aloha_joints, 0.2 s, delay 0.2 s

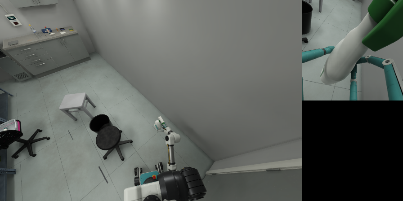R joints -8 -4 7 119 28 -55 56, 578 -207 751, 81 29 -50, 34 -94 0, 37, tips 0 -53 198, 3 9 195, -9 8 197. Torso joints 345. Base. Head -10 52. Camera 86 -19 1864, 60 -10 -79, -17 -99 0
[-0.138, -0.067, 0.129, 2.076, 0.480, -0.968, 0.982, 0.21, 0.000, -0.053, 0.198, 0.003, 0.009, 0.195, -0.009, 0.008, 0.197, 0.345, 0.000, 0.000, 0.000, -0.173, 0.909]

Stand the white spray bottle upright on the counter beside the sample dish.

[-0.147, -0.058, 0.127, 2.053, 0.488, -0.956, 0.984, 0.12, 0.000, -0.005, 0.188, 0.002, -0.021, 0.187, 0.005, -0.022, 0.184, 0.382, 0.000, 0.000, 0.000, -0.172, 0.908]
